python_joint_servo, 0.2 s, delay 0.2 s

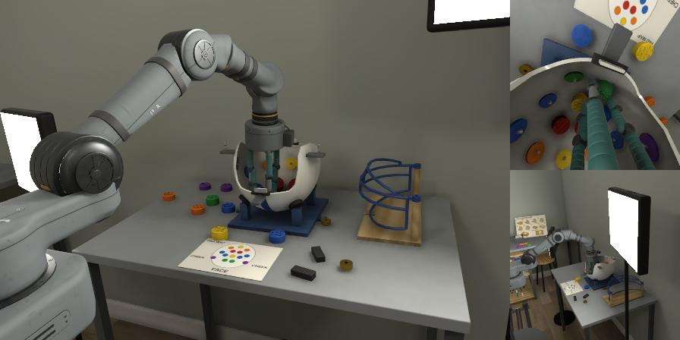R joints 5 13 51 65 -13 72 75, 692 -126 81, 9 9 -99, -90 44 -4, 47. Torso joints 672. Base. Camera -196 -487 437, 88 38 -29, 38 -92 -7
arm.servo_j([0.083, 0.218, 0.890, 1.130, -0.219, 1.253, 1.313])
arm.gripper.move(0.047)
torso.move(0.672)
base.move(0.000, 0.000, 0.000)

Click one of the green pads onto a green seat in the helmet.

arm.servo_j([0.086, 0.215, 0.890, 1.125, -0.224, 1.266, 1.310])
arm.gripper.move(0.043)
torso.move(0.671)
